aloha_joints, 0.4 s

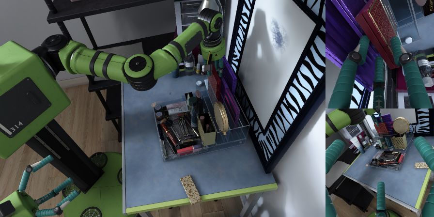R joints 23 29 -6 127 -79 67 -39, 412 -42 1131, 16 98 -7, 98 -15 14, 102. L joints 85 10 80 72 -78 -93 57, 452 580 971, 8 9 -99, -67 -74 -12, 38. Torso joints 723. Camera 772 -22 1619, -46 41 -78, 78 61 -14
[1.485, 0.173, 1.398, 1.257, -1.362, -1.624, 1.000, 0.37, 0.407, 0.511, -0.099, 2.211, -1.382, 1.172, -0.686, 1.00, 0.723]

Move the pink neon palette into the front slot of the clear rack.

[1.522, 0.145, 1.371, 1.295, -1.383, -1.635, 0.990, 0.37, 0.405, 0.511, -0.097, 2.211, -1.380, 1.173, -0.688, 1.00, 0.723]
